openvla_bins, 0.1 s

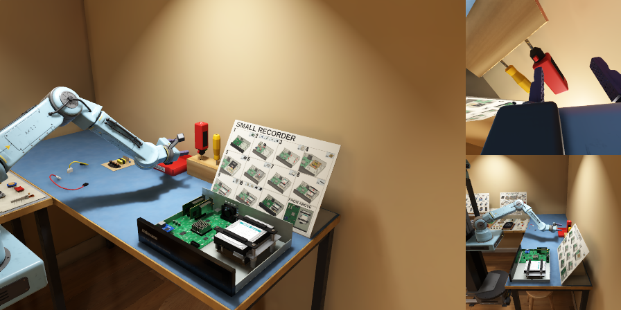R -189 -12 1481, 61 -9 79, -66 -60 45, 66. Base. Camera 656, 2 -93 -37

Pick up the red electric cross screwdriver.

133 127 124 124 132 117 235 128 128 128
